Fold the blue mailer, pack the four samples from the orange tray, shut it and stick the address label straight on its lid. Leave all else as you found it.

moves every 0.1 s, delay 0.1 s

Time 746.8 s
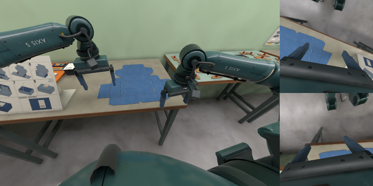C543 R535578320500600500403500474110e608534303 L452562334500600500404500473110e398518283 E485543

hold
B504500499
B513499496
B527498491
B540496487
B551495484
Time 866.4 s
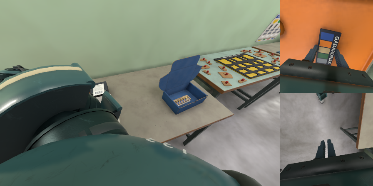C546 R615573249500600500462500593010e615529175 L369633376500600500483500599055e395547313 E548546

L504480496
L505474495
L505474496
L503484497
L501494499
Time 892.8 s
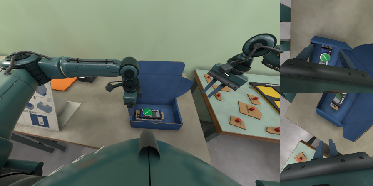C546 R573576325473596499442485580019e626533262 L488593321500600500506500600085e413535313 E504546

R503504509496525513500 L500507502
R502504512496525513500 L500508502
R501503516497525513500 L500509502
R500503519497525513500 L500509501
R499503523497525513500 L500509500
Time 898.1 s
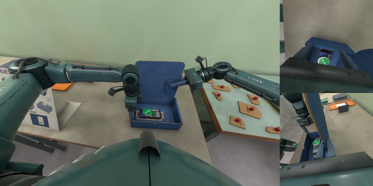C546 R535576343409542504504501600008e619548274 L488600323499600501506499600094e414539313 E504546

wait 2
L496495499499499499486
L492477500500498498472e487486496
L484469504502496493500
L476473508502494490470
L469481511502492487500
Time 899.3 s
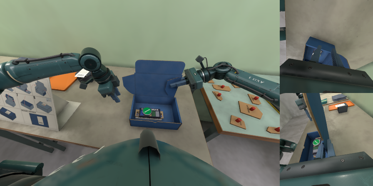C546 R535575343409542505505500600008e619548273 L468584330527596508487495599029e385536295 E504546

L490492540504486479500e483505479
L502494547504485478500
L510496552505485477500
L511496550505487479500
L507498532503491486500
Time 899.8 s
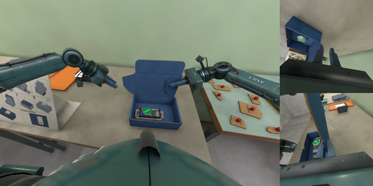C546 R535575343409542505506500600008e619548273 L465579353559576527460498592022e379541287 E504546

L504499512501496495497
L502500501501499499497
hold
hold
hold
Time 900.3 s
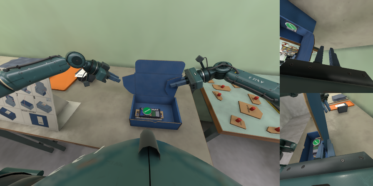C546 R535575343409542505506500600008e619548273 L466579359563571532455500589019e379542287 E504546

hold
hold
L501501499
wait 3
L512500503500501500504
L523500505500502500509
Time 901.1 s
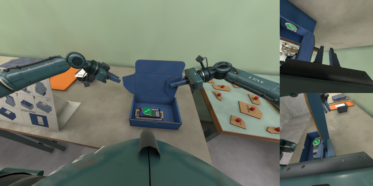C546 R535575343409542505506500600008e619548273 L467579359563571532455500589019e379542287 E504546

L522500502500502500500
L512499496500501500514
L504498487
L501497479500501500519
L504496478500503498500e492496491
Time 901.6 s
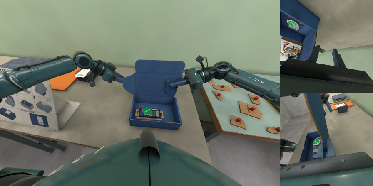C546 R536575343409542505505500600008e619548273 L474579356564571531457500590046e382543291 E504546

L510495482501507495518
L518495488503514492500
L526495492503521488503
R500501502 L533492495503523483500
L534489497503521479487
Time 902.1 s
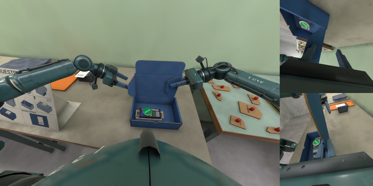C546 R536576343409542504505500600008e619548274 L482577349578561517479500598067e382546290 E504546

L533489498502518478500
L529492498501514480482
L524496497500510484500
L519497497500507488481
L515498498499504493500
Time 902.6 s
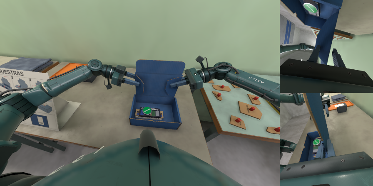C546 R536576343409542506506500600008e619548273 L497573348595531494506500600036e393560296 E504546

R498501499500500500510 L512498498499501496481
R498501498500500500504 L507500500
R498500498500501500511 L504500501500500499491
L501501503500500500493
R501499499500501500500 Le500497502
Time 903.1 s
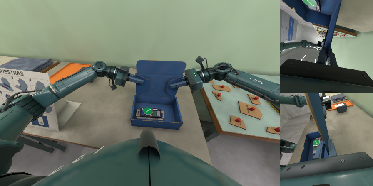C546 R535576342409542506507500600019e620548273 L501572348596526492509500600008e397564297 E504546

R514493498 L500501502
R528486498
R537482497500501500500
R536483495499503499496 L499501498502499500500
R531485491495509496500 L498501490511499499500
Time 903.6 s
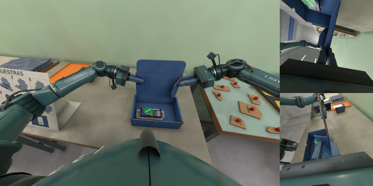C546 R547570341410542508509500600025e623545268 L501572348596526492509500600007e397563298 E504546

R526488486490517492497 L498503481520500498500
R520490483488523489500 L498505475525500498500
R516493481487525489497 L498507475526500498500
R513494481486525489500 L498510476526500498500e484507479
R512495480485526489496 L498512476526500498500
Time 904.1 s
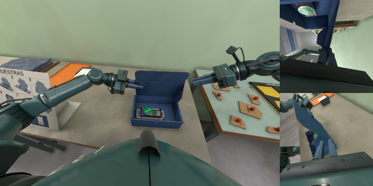C546 R559565332427562529547515587015e631536249 L500574337597524503507460591007e389567288 E504546

R510494480485527488500 L498514477526500498500
R507494479485527488500 L498516479525501498500
R501493478486526489500 L498517480525501498500
R496493477485526489497 L498518483524500498500
R488492476485526489500 L498512489516500498500
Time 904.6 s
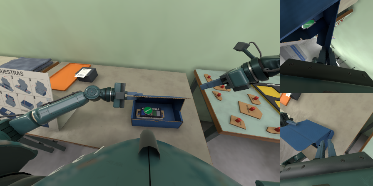C546 R562562322456581539581519555007e631533243 L500581327598518511506426567007e385573278 E504546

R482491476485527488500e492485538
R478492475485526488500e485477548
R474492474485526489494e478475555
R467493475487524490500e469472559
R459495478489520491500
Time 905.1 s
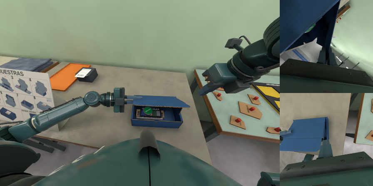C546 R550558308493596527600506504000e622522269 L499584325598516513505420560007e384576274 E504546

R453498484493512494500
R449501490496506498500
R448503493
R448504495
R448506500500500500500
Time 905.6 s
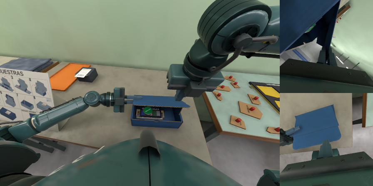C546 R527558303502598521600500492000e603513289 L499584325598516513505420560007e384576274 E504546

R449509505e450491526
R452512514
R459514520
R475510515
R491504507
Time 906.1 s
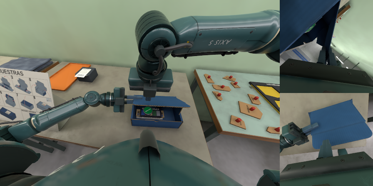C546 R503563308503598520600499492000e578510302 L499583325598516513505420560007e385576274 E504546

hold
hold
hold
hold
R500500499
hold
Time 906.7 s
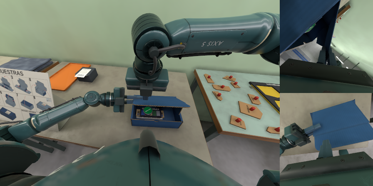C546 R502563309502598521600500492000e576510303 L499583325598516513505420560007e384576274 E504546

hold
hold
R506510494500498500500
R511520489500497500500
R509525488
R503523490500499500500
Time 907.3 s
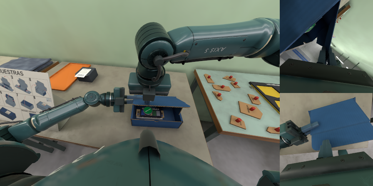C546 R505567306501598521600500494000e578512303 L499583325598516513505420560007e384576274 E504546

R500524493
R501525497
R501525502
R501524506
R501522512
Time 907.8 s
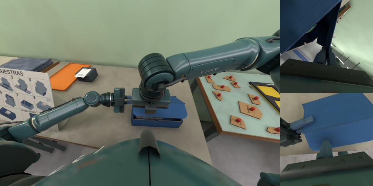C546 R505580304501598521600501495000e579519305 L499584325598516513505420560007e385576274 E504546

R502520516 L500498499500500499500
R502517513 L500500497502500499500
R502515508 L500502496504501499500
R501513506 L500504494505501499500
R500512506 L500506494506501499500e500505493
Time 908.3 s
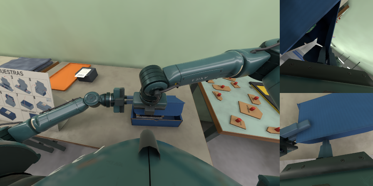C546 R506588308501598520600500495000e579524306 L499584325598515514505418556007e385578272 E504546

R500512504 L500508493508501499500e501507491
R500512502 L500510492510501499500e503511488
R500511501 L501511491511502499500e504514486
R500511500 L501512491511502499500e505514486
R500511500 L501512492511502499500e506515485
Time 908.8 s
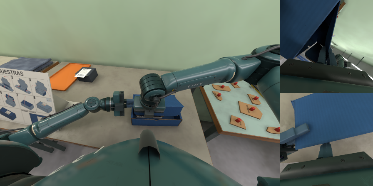C546 R506594308501598520600500495000e579527306 L499588323598512517503410544007e385581268 E504546

R500510500 L501512492511501499500e506514485
R500506500 L500509494507501499500
L500505496
hold
hold
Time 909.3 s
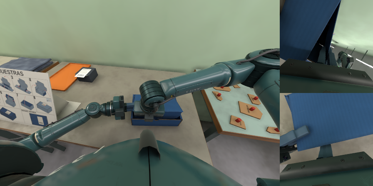C546 R506598307501598520600500495000e578530306 L499591322598508518502405531007e387586263 E504546

R500493491
R501487482
R509480484
R518475492
R524473499e526481487
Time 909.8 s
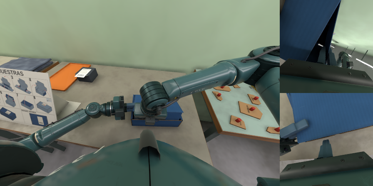C546 R508592302501598521600500495000e582526305 L499592321598508517503405531007e387586263 E504546

R524475503
R517485514
R510496525
R504504531
R502508528
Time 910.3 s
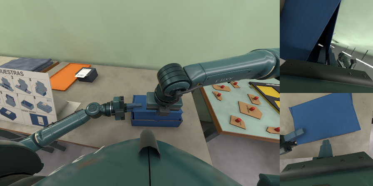C546 R517584307501598521600500495000e591522300 L499592321598508517503405531007e387586263 E504546

R501512517
R501515505 L500500499500501500504
R500511499 L500501499
R500505499 L500502499501500499515
L500502499
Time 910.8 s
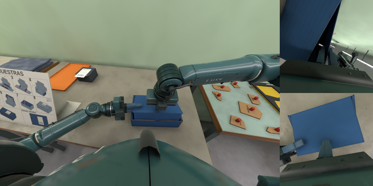C546 R517589314501598521600500495000e591525301 L499592321598509516503405531011e387586263 E504546

L497502499500500500500
L478499496
L457497493
L446495491e480489460
R500503499 L449495491e488495459
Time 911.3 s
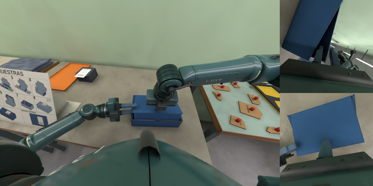C546 R517589314501598521600500495000e591526301 L490593319598509517503405531023e383584256 E504546

R500509498 L466498494e495499472
R500516496
R500521496
R500521497
R500524497e497510502
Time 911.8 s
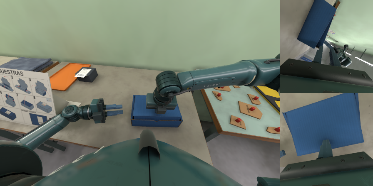C546 R517594313501598521600500495000e591528301 L476591316598508517503405531023e380582245 E504546

R500531497
R500532497
R500501502499500500510
R500501502499500500505
hold
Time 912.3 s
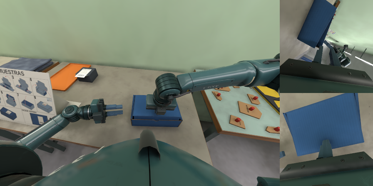C546 R517594313501597523600500495003e591527301 L476591317598508517503405531023e380583245 E504546

hold
R500502500
R500501500
R500500500 L500501500
R500498499 L500500501497498502512
R497494497499499500500 L502498503487494509500
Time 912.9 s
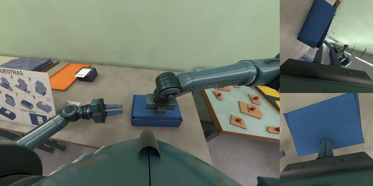C546 R517594314501597523600500495000e591528301 L476591316598508517503405531023e380582245 E504546

R495491495498498500500 L503495504479490515523
R494492494498498500500 L502495504477489516500
R495496493 L501496504479489514517e485455529
R493499489 L502497504479490513500e493468527
R491500484 L503498504479490514500e501485525
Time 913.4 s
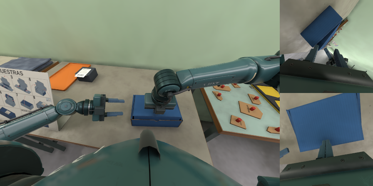C546 R515591311500598521600500497000e589526302 L477589318590535524515421560056e370563256 E504546

R489501481 L504500504479489514511
R490501481 L506503506477488516500
R491502483 L509505508475487517514
R493504489 L512507509474486518500
R494507494 L514509508474486518514
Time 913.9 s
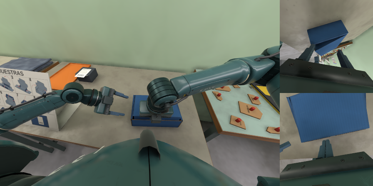C546 R510592302500598521600500497000e583527305 L480590321572566520517456588080e376564272 E504546

R496514499 L515510508473487519500
R496519502 L514510507475488517500
R498515502500499500500 L509506504484492511500
hold
hold
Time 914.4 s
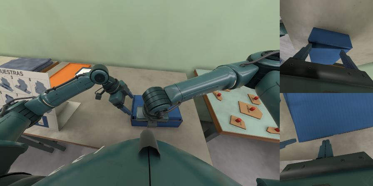C546 R508598301500598521600500497000e580531306 L487594324548588499503499600094e395567294 E504546

hold
R500500502 L501512500500500500500
R500500503 L500523500
R500500504 L500525500
R500500504 L500518500
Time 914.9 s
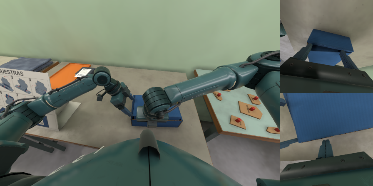C546 R508598302500598521600500498000e580531306 L487600324547588499502500600093e395570292 E504546

R500500504 L500513500
R500501506
R500501507
R500500506
R500496504
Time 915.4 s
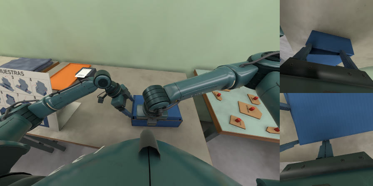C546 R508599304500598521600500498000e581531306 L487600325549587499502500600094e395570292 E504546

R501492505
R501491505
R500491504
R500491504e500490499
R500490504
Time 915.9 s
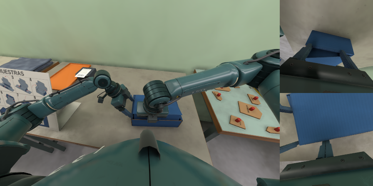C546 R508595305500598520600500498000e581529306 L487600325549587499502500600094e395570292 E504546

R500491505
R500491505
hold
hold
hold
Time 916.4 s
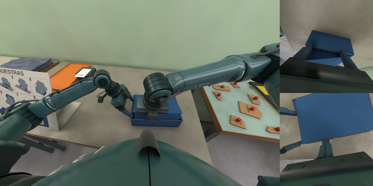C546 R508590306500598521600500498000e582525305 L487600325549587499502500600094e395570292 E504546

hold
R500502497
R500504493
R500507493
R500510497
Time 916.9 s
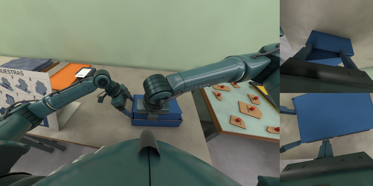C546 R508591305500598521600500498000e581526306 L487600325549587499502500600094e395570292 E504546

R500514499
R500516500
R500512501
R500507504
R500503507
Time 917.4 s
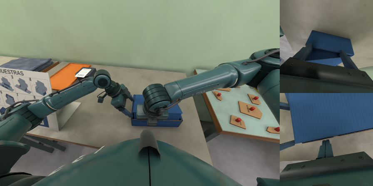C546 R508597304500598521600500498000e580529306 L487600325549587499502500600094e395570292 E504546

R501500508
R501494507
R500488507
R500485507
R500483506
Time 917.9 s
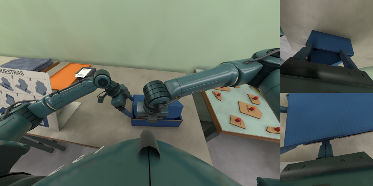C546 R508595306500598521600500498000e581528306 L487600325549587499502500600094e395570292 E504546

R500482505
R500482503
R500480499
R500480492
R500481486
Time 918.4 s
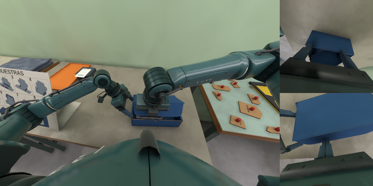C546 R508586307500598521600500498000e582523305 L487600325549587499502500600094e395570292 E504546

R500485481e498487499
R504490478e499488498
R508495475
R513500474
R515503476
